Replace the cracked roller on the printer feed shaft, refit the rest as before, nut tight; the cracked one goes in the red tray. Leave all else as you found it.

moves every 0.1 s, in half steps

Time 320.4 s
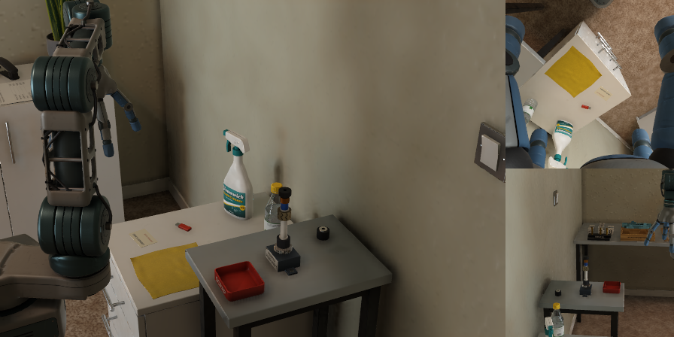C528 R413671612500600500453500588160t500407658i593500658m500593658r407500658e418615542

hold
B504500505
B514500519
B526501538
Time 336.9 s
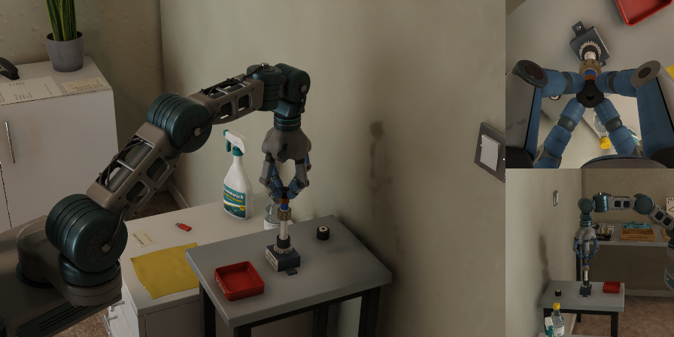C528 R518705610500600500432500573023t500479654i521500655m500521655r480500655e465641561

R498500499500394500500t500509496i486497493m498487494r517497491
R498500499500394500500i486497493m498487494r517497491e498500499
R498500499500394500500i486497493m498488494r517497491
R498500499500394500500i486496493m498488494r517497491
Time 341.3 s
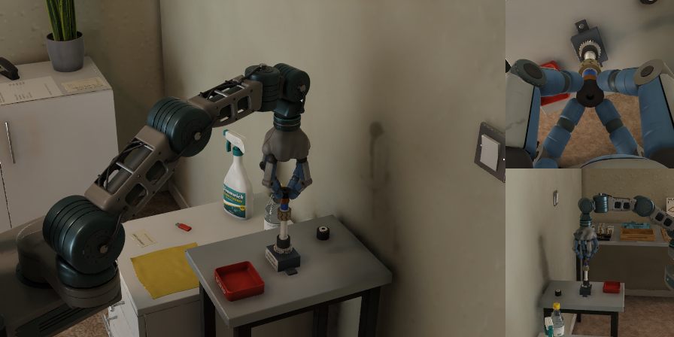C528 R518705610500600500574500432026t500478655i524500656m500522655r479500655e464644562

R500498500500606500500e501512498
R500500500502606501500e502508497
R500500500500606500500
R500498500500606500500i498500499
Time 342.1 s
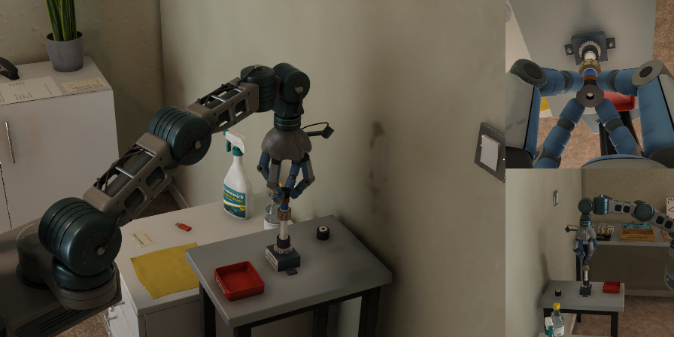C528 R518705610500600500450500414025t500478655i523500656m500522656r479500655e464649564

hold
R500498500500500500500
Rt500503499
Rm500497498
Rt500499501i495500499m500496499r503500500
Rt500504499i488500495m500489495r510500496
R501500498500498500500t500508496i482500491m500482492r516500492
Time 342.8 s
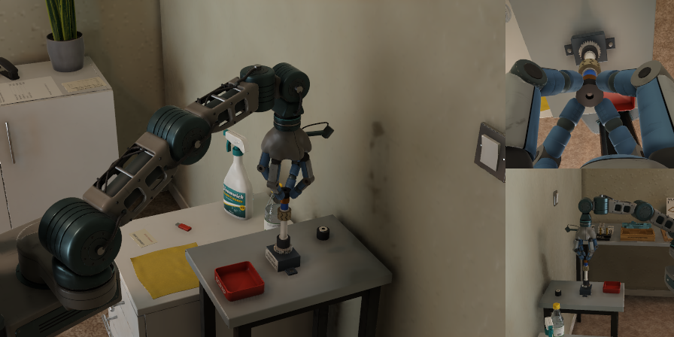C528 R518705610500600500450500413024t500478655i522500656m500521655r479500655e464649564

R500500500500496500500t500509496m500483492
R500498500500486500500i484500492
R500498500500470500500
R500498500500444500500
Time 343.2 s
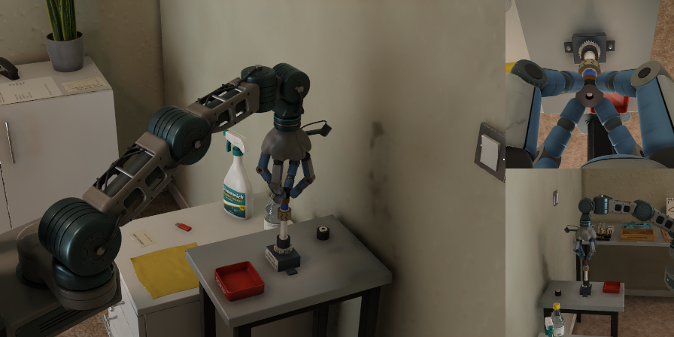C528 R518705610500600500465500406023t500478655i521500656m500520655r479500655e464649564

R500498500500416500500m500485492
R500498500500400500500e503502499
R500498500500396500500e499510506
R500498500500394500500
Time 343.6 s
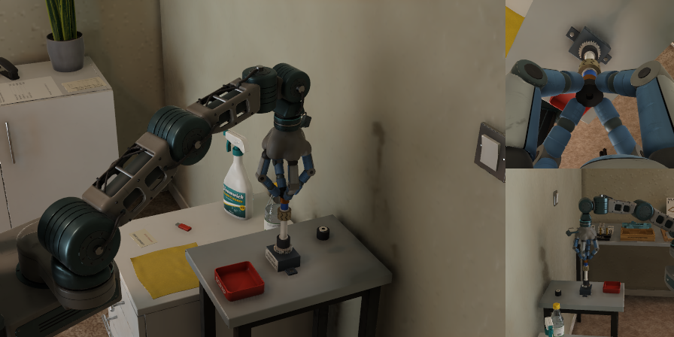C528 R518705610500600500536500407023t500478655i521500656m500520655r479500655e464649563

R500498500500394500500e501500498
R500498500500394500500
R497498501500394500500e499508502
R497498501500394500500e498506503
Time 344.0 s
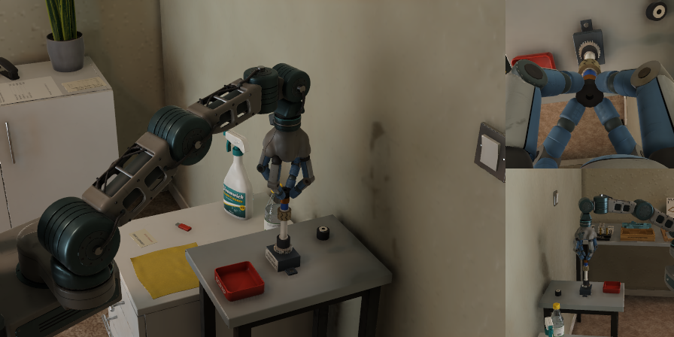C528 R518705610500600500592500460023t500478655i521500656m500521655r479500655e464648562

R497498501500396500500e498504503
R498498499500396500500e500498504
R498498499500394500500
R498498499500394500500e501496498
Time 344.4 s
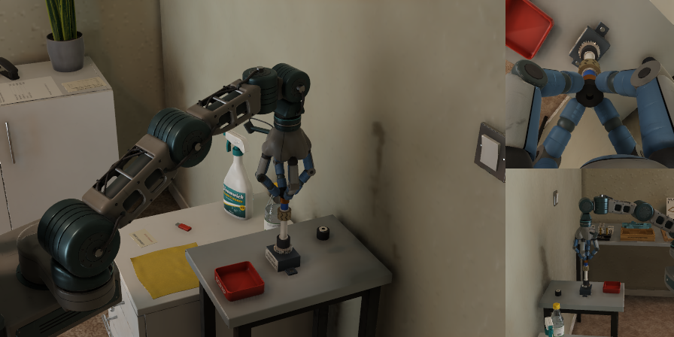C528 R518705610500600500593500536023t500478655i522500656m500521655r479500655e464650563

R498498499500394500500e498494503
R498498499500394500500
R498498499500394500500e502494501
R498498499500394500500
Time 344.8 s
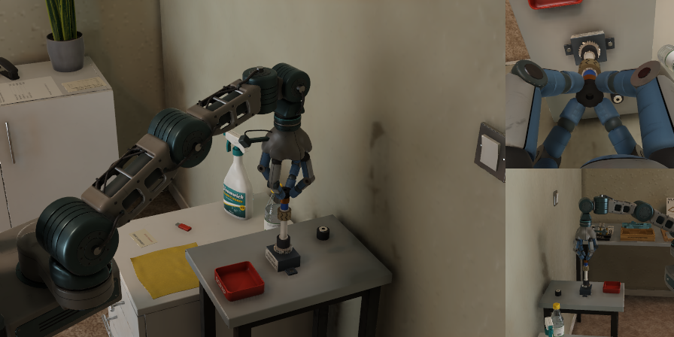C528 R518705610500600500541500591023t500478655i521500656m500521655r479500655e464650563

R498498499500396500500
R498498499500396500500
R498498499499396502500
R498498499500394500500e500500500
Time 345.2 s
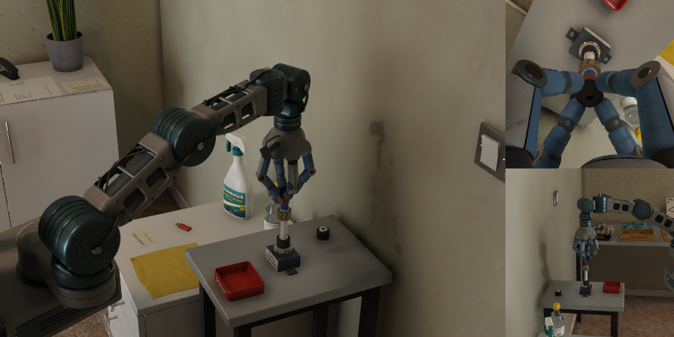C528 R518705610500600500465500594023t500478655i521500656m500521655r479500655e466648561

R498498499500394500500
R498498499500394500500e487504513
R499498497500394500500i485499492m499485493r516499492
R499498497500392500500
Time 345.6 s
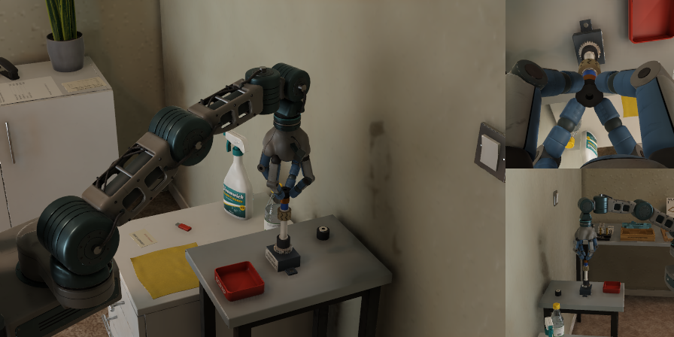C528 R518705610500600500409500542023t500478655i521500656m500520655r479500655e465649562

R499498497500392500500
R500498500500394500500e499498497
R500498500500394500500i485499492m499485492r516499492
R500498500500394500500i485499492m499485492r516499492
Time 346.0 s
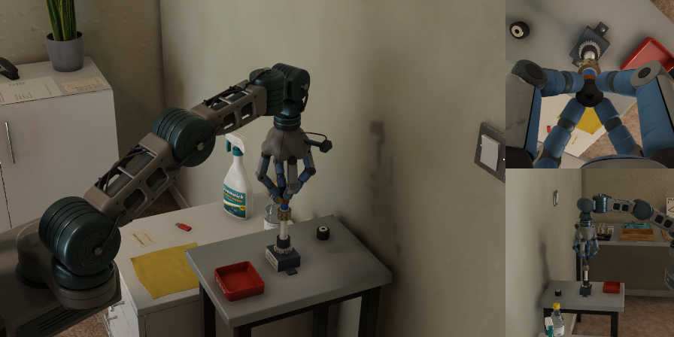C528 R518705610500600500403500475023t500478655i521500656m500520655r480500655e466648561

R500498500500394500500i484499492m499485493r516499492e524502491
R501498498501418498500i484499492m499485492r516499492
R501498498502460501500i484499492m498485493r515499492
R500498500502490501500i485499492m498485492r516499492
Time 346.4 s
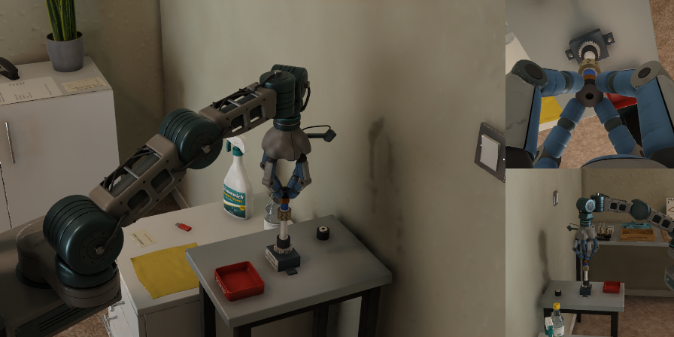C528 R518705610500600500432500427023t500478655i521500656m500520655r479500655e470649560

Ri485499493m498485493r516499492
Ri485499492m498485492r516499492
Ri485499493m498485493r516499492
Rt500504498i492499496m499492496r508499496
R500498500500504500500t500499500i500500499m500499500r500500499
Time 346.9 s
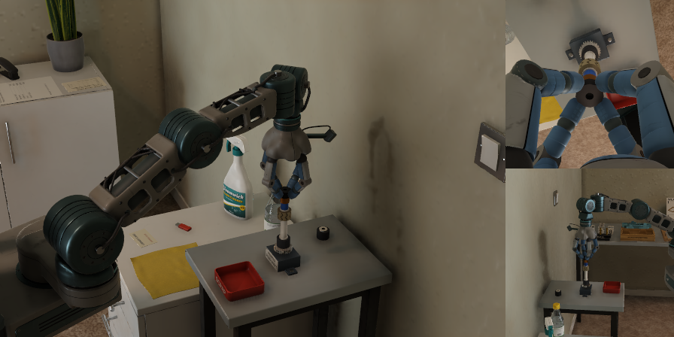C528 R518705610500600500432500427024t500478655i522500656m500521656r479500655e470649560

R500498500500514500500i501500500m500501500r499500500
R500500500500532500500
R500500500500558500500
R500500500500584500500
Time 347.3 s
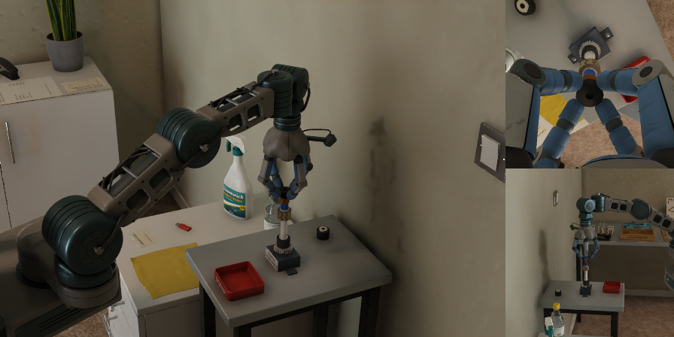C528 R518705610500600500412500452027t500477655i523500656m500522656r477500655e469648560

R500500500500598500500
R500500500500604500500
R500500500500606500500
R500498500500606500500m500498499r502500499e495506504
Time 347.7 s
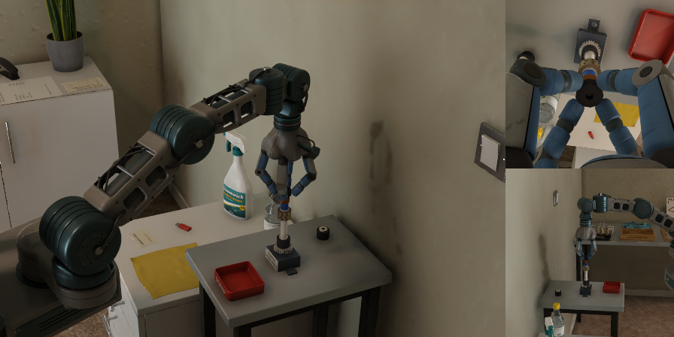C528 R518705610500600500404500527027t500477655i523500656m500522656r477500655e466647561

R500498500500604500500i498500499
R500500500500604500500
R500500500500604500500
R500500500499604502500t500501499
